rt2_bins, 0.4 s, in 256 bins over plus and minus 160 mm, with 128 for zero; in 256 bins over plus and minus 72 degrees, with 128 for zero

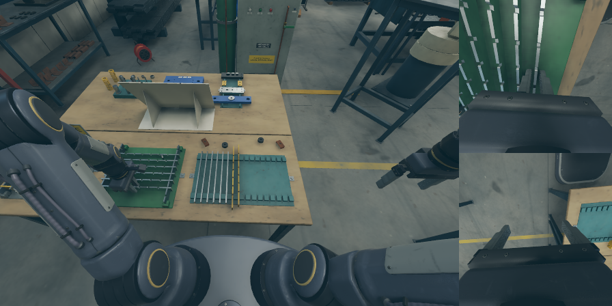R 294 -488 259, 0 0 -100, 0 100 0, 110. L 365 408 38, 0 0 -100, -100 0 0, 17. Base. Camera 46 2 722, 60 2 -80, 3 -100 0

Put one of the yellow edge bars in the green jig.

0 128 128 128 128 128 128 0 129 126 147 128 128 127 216 128 128 128
